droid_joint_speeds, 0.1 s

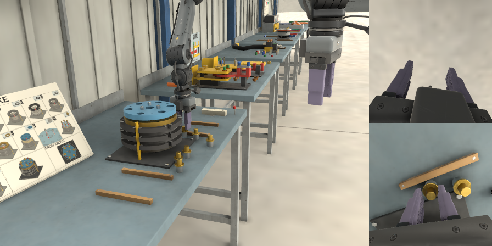R joints 64 76 -122 93 -33 -9 98, 276 -515 48, 0 0 -100, -11 99 0, 29. L joints 102 13 -119 67 -70 21 60, 600 129 332, 0 0 -100, -100 -9 0, 64. Torso joints 613. Base. Camera 1340 369 523, -73 -60 -32, -63 78 -3

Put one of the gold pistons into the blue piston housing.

[-0.01, -0.01, 0.00, -0.01, 0.01, 0.00, 0.00, 0.69, 0.00, 0.00, 0.00, 0.01, 0.00, 0.00, 0.00, 0.32, 0.000, 0.000, 0.000, 0.00]
